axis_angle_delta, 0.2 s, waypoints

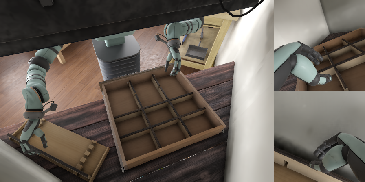R 694 -448 907, 47 15 -87, 65 -72 23, 15, tips 13 25 105, 18 53 106, 3 53 106. L 546 151 971, 28 -44 -86, -96 -12 -25, 35, tips 13 -15 105, 18 -63 106, 4 -63 105. Base. Camera 997 -155 1452, -62 19 -76, 33 94 -3

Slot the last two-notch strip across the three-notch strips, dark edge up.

right position: 0.0 -0.7 -0.1; rotation: -0.03 0.13 -0.99 0.7; thumb: 0.0 0.0 0.0; index: 0.1 0.1 0.0; middle: 0.0 0.1 0.0
left position: -0.7 0.1 0.1; rotation: -0.60 0.38 -0.71 0.1; gripper: 3.5; thumb: 0.0 0.0 0.0; index: 0.0 0.0 0.0; middle: 0.0 0.0 0.0
base: 0.0 -0.1 0.0
